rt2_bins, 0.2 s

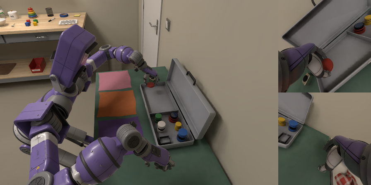R 578 -292 952, 0 0 -100, 100 1 0, 57, tips 15 11 124, 24 83 125, 7 83 125, -10 40 66. L 532 316 901, -1 0 -100, -99 -11 1, 46, tips 15 -15 124, 24 -76 125, 5 -76 125, -10 -43 56. Base. Camera 535 -638 1613, -7 77 -64, 100 9 0

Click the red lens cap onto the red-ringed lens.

0 128 128 128 128 128 128 102 128 128 128 128 128 128 128 128 128 128 128 128 146 99 128 129 129 123 172 128 128 128 128 128 128 128 128 128 128 128 128 128 128 128
